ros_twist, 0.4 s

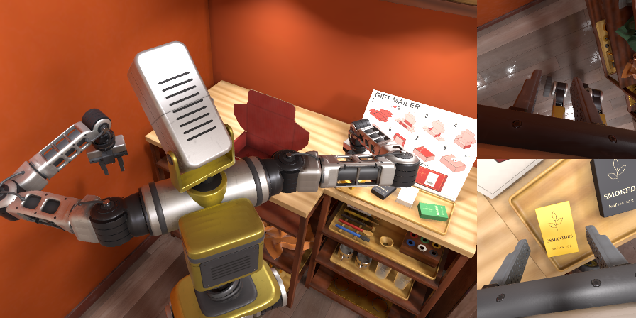R 229 -631 82, 6 -20 -98, -97 -26 0, 76. L 390 215 234, 14 0 -99, 0 -100 0, 40. Base. Camera -540 129 1036, 69 -25 -67, -36 -93 -2

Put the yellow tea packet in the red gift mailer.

right_twist: {linear: {x: 0.003, y: -0.018, z: -0.037}, angular: {x: 0.00, y: 0.00, z: 0.00}}
right_gripper: {position: 0.068}
left_twist: {linear: {x: 0.000, y: 0.000, z: 0.000}, angular: {x: 0.00, y: 0.00, z: 0.00}}
left_gripper: {position: 0.040}
cmd_vel: {linear: {x: 0.000, y: 0.000}, angular: {z: 0.000}}
